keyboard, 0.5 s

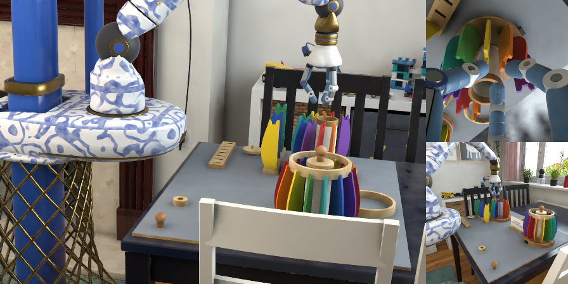R 312 432 1840, 1 100 1, 100 -1 -5, 21, tips 0 -19 146, 16 9 146, -15 9 146. Base. Camera 640, 1 29 96, 100 -4 0

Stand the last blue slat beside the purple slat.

> a81 f3 w29 q58 l1
